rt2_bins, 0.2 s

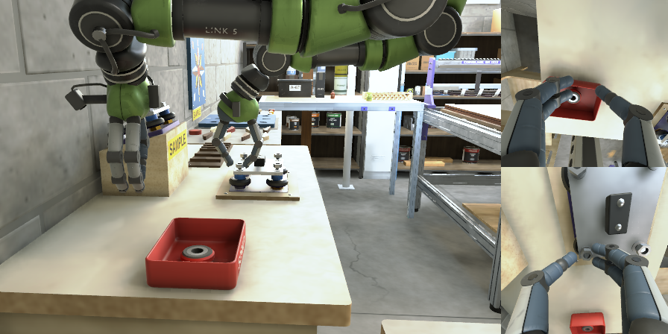R 553 7 75, 0 0 -100, -96 -30 0, 22, tips 0 -20 146, 12 19 146, -12 18 146. L 562 367 125, 0 0 -100, 38 -93 0, 32, tips 0 25 145, 12 -25 146, -12 -25 147. Base. Camera 176 871 291, 36 -90 -24, -93 -37 0

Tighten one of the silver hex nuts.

0 127 127 128 128 128 128 212 128 128 128 128 128 128 128 128 128 128 128 128 128 128 128 189 128 128 128 128 128 128 128 128 128 128 128 128
